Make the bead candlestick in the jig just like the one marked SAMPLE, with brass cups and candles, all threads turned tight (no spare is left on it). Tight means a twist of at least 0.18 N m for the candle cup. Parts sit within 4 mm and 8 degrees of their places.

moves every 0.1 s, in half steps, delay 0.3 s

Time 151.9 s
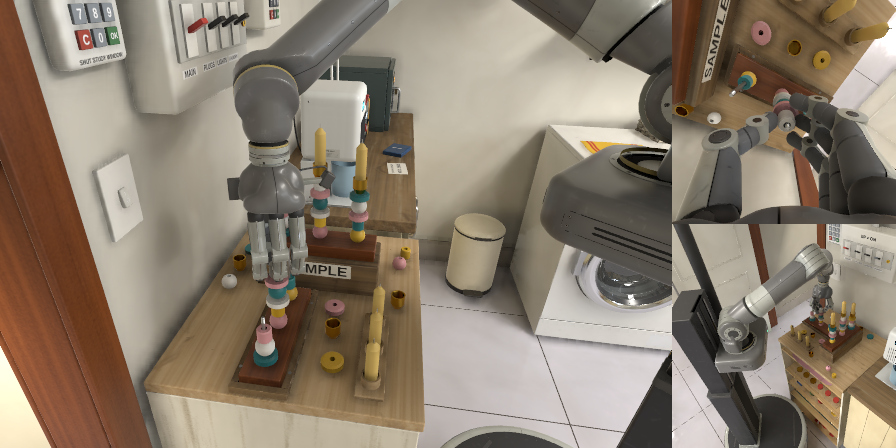C529 R477601401501600493528493404023t500479675i530516677m500525678r470516677e551480445

Ri500507501m500499500r500507501
Rt500496500
Rm500498500
R501492497
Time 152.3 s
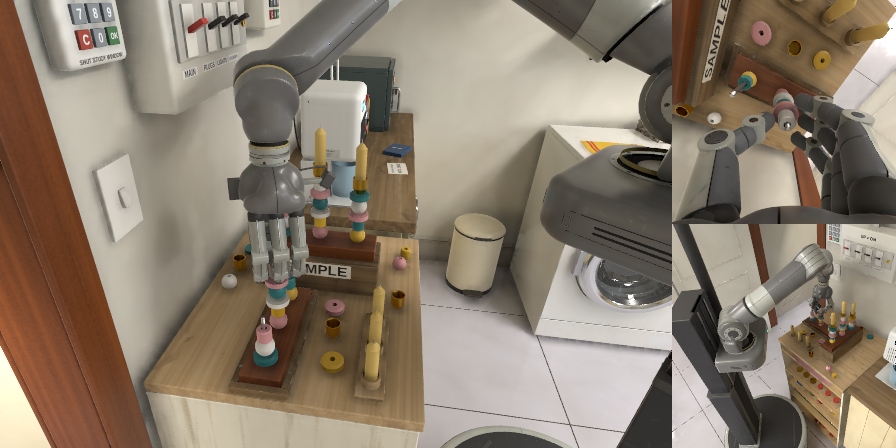C529 R477601401501600493528493404033t500473676i530524677m500530678r470524677e551480445

R502478495i500501500
R502464495
R501456497
R502464499
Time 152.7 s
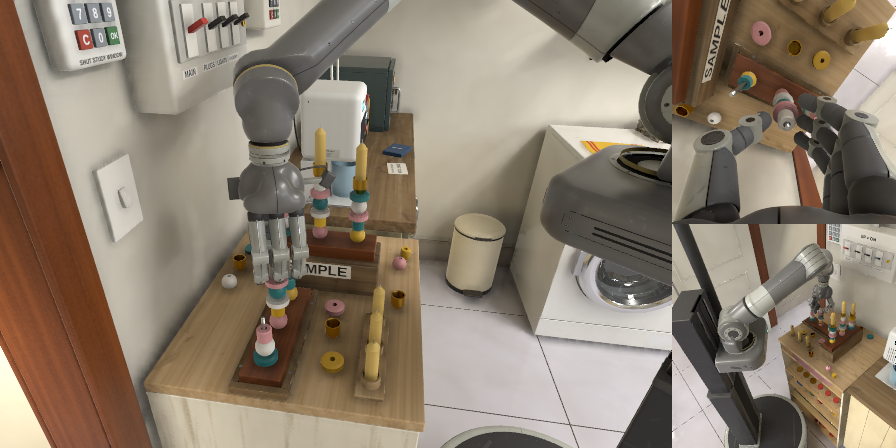C529 R477599401501600493528493404034t500471676i530527678m500528678r470527678e551479444

R500480500
R500492500
hold
hold
